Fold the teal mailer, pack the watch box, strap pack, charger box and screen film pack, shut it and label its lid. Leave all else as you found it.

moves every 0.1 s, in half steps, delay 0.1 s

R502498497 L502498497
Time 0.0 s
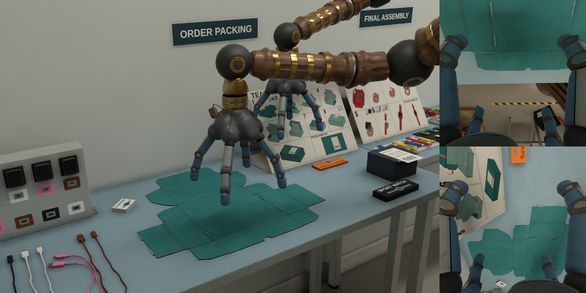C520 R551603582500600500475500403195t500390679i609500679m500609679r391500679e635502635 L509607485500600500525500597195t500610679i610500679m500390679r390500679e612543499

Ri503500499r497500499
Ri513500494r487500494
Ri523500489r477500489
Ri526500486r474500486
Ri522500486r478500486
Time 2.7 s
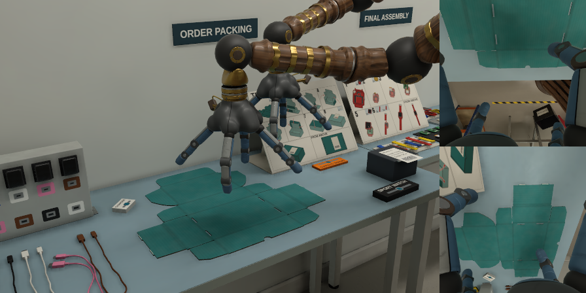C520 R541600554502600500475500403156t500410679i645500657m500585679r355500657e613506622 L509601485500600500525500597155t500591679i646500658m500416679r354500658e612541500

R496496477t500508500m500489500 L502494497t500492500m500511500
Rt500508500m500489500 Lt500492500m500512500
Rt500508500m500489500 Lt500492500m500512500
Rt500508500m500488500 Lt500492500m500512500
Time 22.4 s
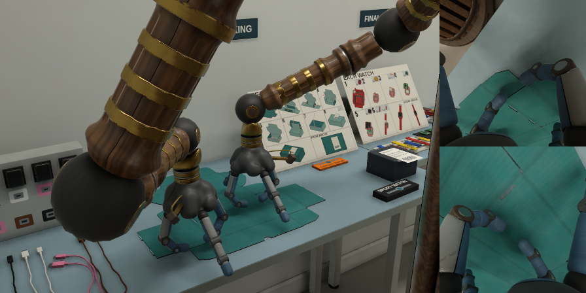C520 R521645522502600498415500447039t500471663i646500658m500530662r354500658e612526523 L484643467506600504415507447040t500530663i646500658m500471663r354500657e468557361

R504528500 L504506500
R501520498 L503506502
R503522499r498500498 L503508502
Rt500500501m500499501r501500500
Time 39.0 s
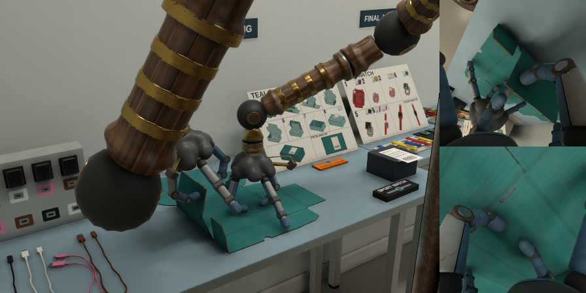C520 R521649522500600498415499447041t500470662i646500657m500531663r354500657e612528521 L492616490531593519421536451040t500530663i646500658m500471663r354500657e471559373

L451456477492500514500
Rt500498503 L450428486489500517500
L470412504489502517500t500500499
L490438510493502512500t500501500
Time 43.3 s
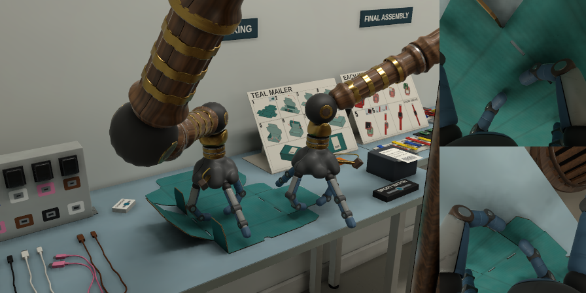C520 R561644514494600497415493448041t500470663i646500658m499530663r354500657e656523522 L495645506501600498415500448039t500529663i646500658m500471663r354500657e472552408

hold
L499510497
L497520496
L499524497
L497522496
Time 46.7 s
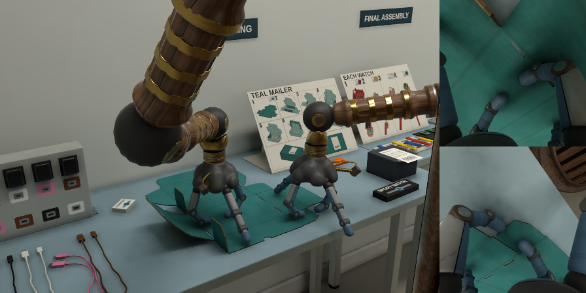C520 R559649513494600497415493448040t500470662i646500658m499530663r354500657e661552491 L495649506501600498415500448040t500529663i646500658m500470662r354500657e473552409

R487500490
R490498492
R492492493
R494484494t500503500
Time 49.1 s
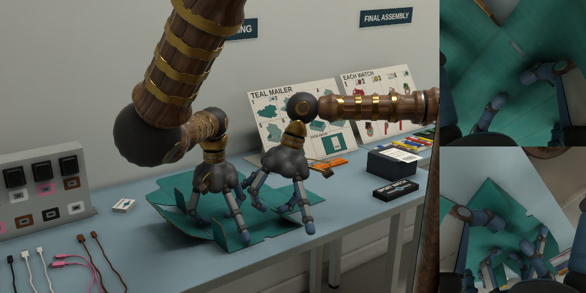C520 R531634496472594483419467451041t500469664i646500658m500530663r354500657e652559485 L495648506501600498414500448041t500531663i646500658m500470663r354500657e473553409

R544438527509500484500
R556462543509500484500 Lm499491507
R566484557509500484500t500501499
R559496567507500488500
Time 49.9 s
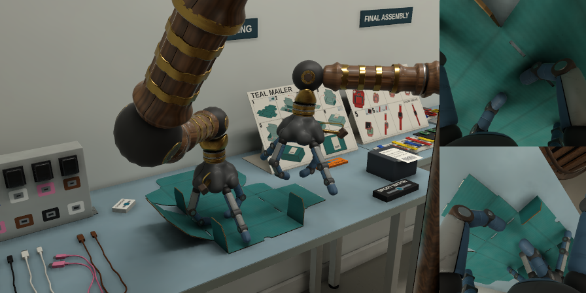C520 R549623521489599493416487448040t500470663i646500658m500530663r354500657e658548499 L495648506501600498414500448041t500531663i646500658m500470663r354500657e473553409

R456508597506500494500
R452510595505500496500 Lt500507506
R451514587504500497500
R460516576505500498500
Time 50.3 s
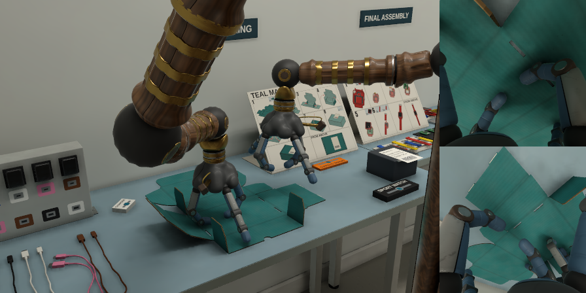C520 R539625542493600495415491448040t500470663i646500658m500530663r354500657e643542510 L495648506501600498415500448041t500531663i646500658m500470663r354500657e473553409

R468518562
R479528550
R485544540 Lt500507505
R490558531
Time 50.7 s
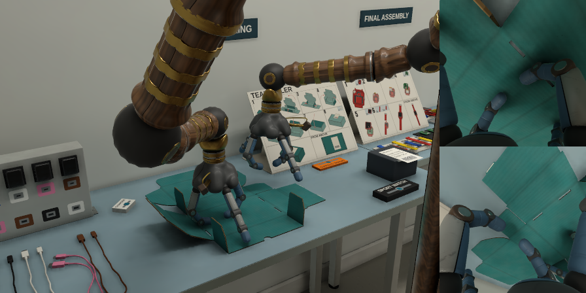C520 R533631556494600496415493448040t500470663i646500658m500530663r354500657e630538515 L495648506501600498415500448041t500530663i646500658m500470663r354500657e473553408

R494570524e453500499
R496558516 Lt500506505m498492505
R499528506
hold
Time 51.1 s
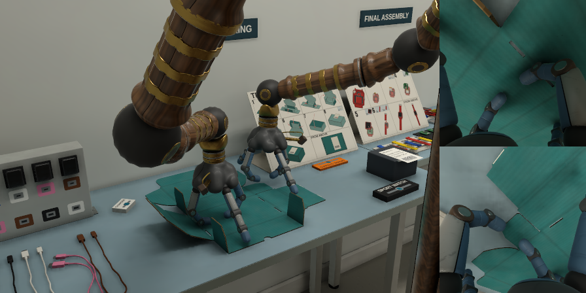C520 R532643561494600496415493448040t500470663i646500658m500530663r354500657e622538515 L495648506501600498415500448041t500530663i646500658m500469663r354500657e473553408

hold
Lt500506505m498493506
R499510497
R496524495
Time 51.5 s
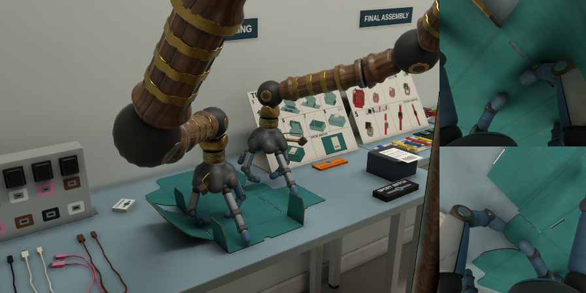C520 R532644561494600497415493448040t500470663i646500658m500530663r354500657e622538514 L495648506501600498414500448041t500530663i646500658m500469663r354500657e473553408

R494528494 Lt500506504m498494505
R494520494500502500500
R492510493
R489504491
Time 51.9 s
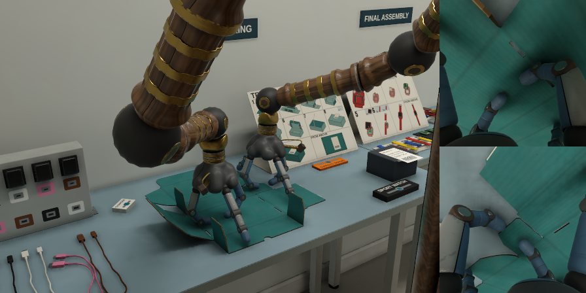C520 R531649560494600496415493448040t500470662i646500658m500530663r354500657e619539513 L495649506501600498414500448041t500530663i646500658m500469663r354500657e473553408

R487500490t500500501
R489500491 Lt500505504m498494506
R490496492
R492490493
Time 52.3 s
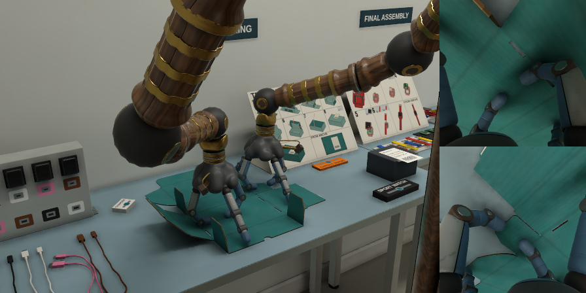C520 R529649559494600497414493449041t500469663i646500658m500530663r354500657e617539513 L495649506501600498414500448041t500531663i646500658m500470663r354500657e473553408

R494480494 Lm498494506
R494468494t500504498 Lt500504504
R489460491t500505498
R482456488t500506497
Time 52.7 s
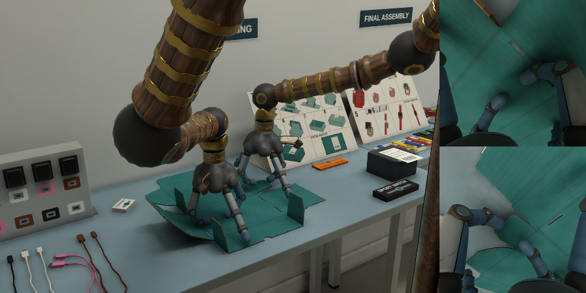C520 R528644558494600497415493449043t500467665i646500658m500530663r354500657e619539513 L495649506501600498414500448041t500531663i646500658m500470663r354500657e473553408

R472456480499500502500 Lt500503504
R463458475498500503500t500507496e490486510
R453466469494498506500t500507496 Lm498495506
R446476465492498510500t500506497 Lt500503503
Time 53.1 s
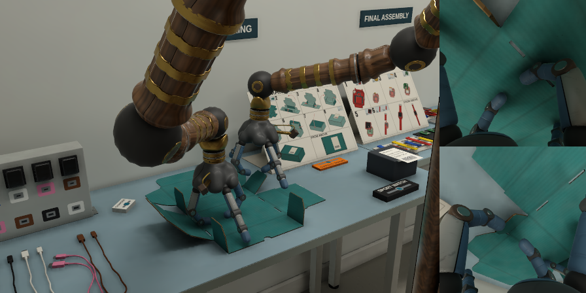C520 R522633555492600495415491449038t500472661i646500658m500530663r354500657e619536516 L495648506501600498414500448041t500530663i646500658m500470663r354500657e473552408

R444488464493498512500t500503500
R444498464491500516500t500500502 Lm498495505
R446510465490500517500t500498503
R451522468489500519500t500496504 Lt500503503
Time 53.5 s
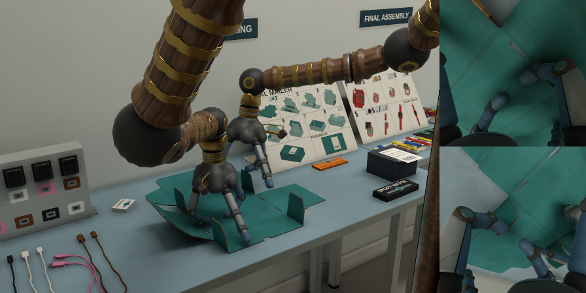C520 R511632548484598490416481449034t500476659i646500658m500530663r354500657e616537514 L495648506502600498414500448041t500530663i646500658m500469663r354500657e473552408

R458536472489500519500t500495504
R468548480490500517500t500495504 Lt500502503
R476546485492500514500t500496502
R487532490494500510500t500497502
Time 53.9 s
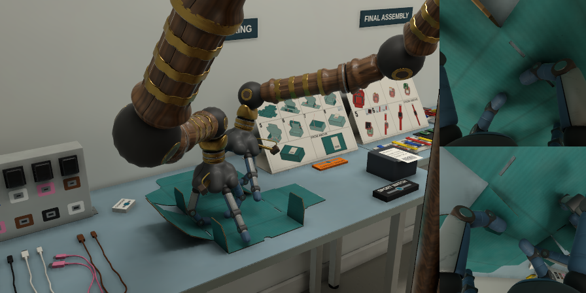C520 R502641542471594482420466451039t500471664i646500658m500530663r354500657e609541509 L495648506502600498414500448041t500530663i646500658m500469663r354500657e473553408

R497492496500500504500t500498501e504498505 Lm498496505
R508442502505500496500 Lt500502502
R521410512506500490500
R537408520509500484500t500501499
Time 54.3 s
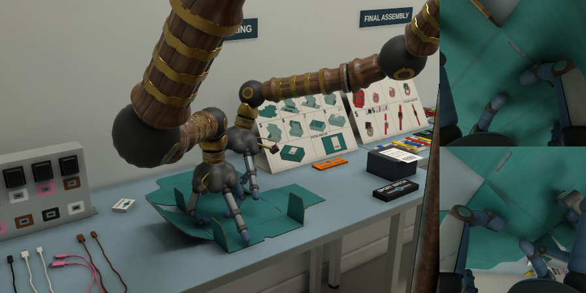C520 R502634543471594483420467451041t500469664i646500658m500530663r354500657e612541510 L495648506502600498414501448041t500530663i646500658m500469663r354500657e473553408

R552430529510500483500 Lm498497504
R570464534509500484500e537478525
R585490529506500485500t500501499e547488515
R592498515505500487500e558502503
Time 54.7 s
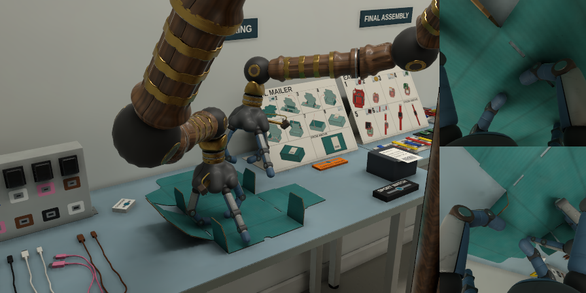C520 R515623549482598490416480449040t500470664i646500658m500530663r354500657e621537515 L495649506502600498414501448041t500530663i646500658m500469663r354500657e473553408

R596500496504500489500e569512490
R600502480505500491500e579516482
R603506470505500491500
R607510468502498492500 Lt500501502
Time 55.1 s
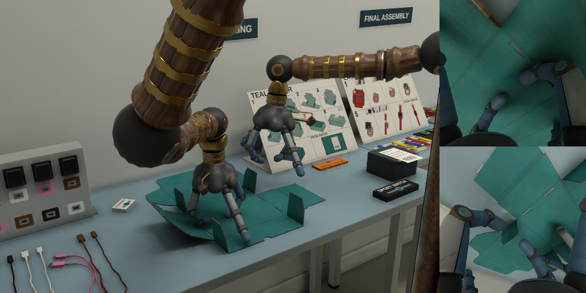C520 R537623548488599494415487449040t500470663i646500658m500530663r354500657e638539513 L495649506501600498414500448041t500530663i646500658m500469663r354500657e473553408

R604512469502498492500
R599516470501500494500
R585518474501500494500 Lm498498504
R570520477
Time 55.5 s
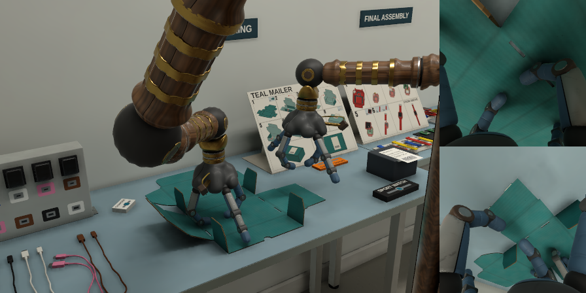C520 R559626542492600497415492448040t500470663i646500658m500530663r354500657e657544504 L495649506501600498414500448041t500530663i646500658m500469663r354500657e473553408

R551530478
R539544476e522506480
R528558474e511510481 Lt500500502
R520570477
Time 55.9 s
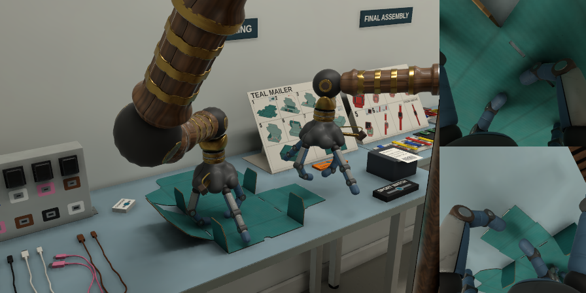C520 R571636537493600497415493448040t500470663i646500658m500530663r354500657e668546496 L495649506501600498414500448041t500530663i646500658m500470663r354500657e473552408

R509560480
R504528489
R500504496
hold
